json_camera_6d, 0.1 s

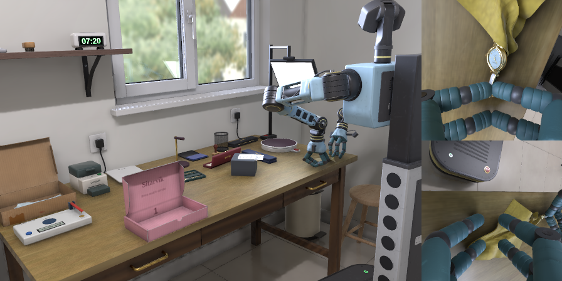R 636 71 1927, -30 92 -25, -62 -39 -68, 16, tips 19 -16 131, 19 16 131, -19 16 131, -19 -16 131. L 506 130 1817, 4 96 26, 81 12 -57, 0, tips 19 7 109, 19 -7 107, -19 -5 108, -19 5 108. Base. Camera 584, -3 -97 -25
{"right": {"position": [0.636, 0.071, 1.927], "rotation": [0.728, 0.049, -0.683, -0.615, -0.392, -0.684], "gripper": 0.016, "thumb": [0.019, -0.016, 0.131], "index": [0.019, 0.016, 0.131], "middle": [-0.019, 0.016, 0.131], "ring": [-0.019, -0.016, 0.131]}, "left": {"position": [0.506, 0.130, 1.817], "rotation": [0.585, -0.238, 0.775, 0.809, 0.120, -0.575], "gripper": 0.000, "thumb": [0.019, 0.007, 0.109], "index": [0.019, -0.007, 0.107], "middle": [-0.019, -0.005, 0.108], "ring": [-0.019, 0.005, 0.108]}, "base": [0.000, 0.000, 0.000]}

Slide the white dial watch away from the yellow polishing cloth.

{"right": {"position": [0.637, 0.074, 1.929], "rotation": [0.726, 0.040, -0.686, -0.621, -0.390, -0.680], "gripper": 0.016, "thumb": [0.019, -0.016, 0.131], "index": [0.019, 0.016, 0.131], "middle": [-0.019, 0.016, 0.131], "ring": [-0.019, -0.039, 0.136]}, "left": {"position": [0.499, 0.133, 1.812], "rotation": [0.585, -0.236, 0.776, 0.810, 0.120, -0.574], "gripper": 0.000, "thumb": [0.019, -0.001, 0.102], "index": [0.019, 0.004, 0.099], "middle": [-0.019, 0.007, 0.098], "ring": [-0.019, -0.007, 0.098]}, "base": [0.000, 0.000, 0.000]}
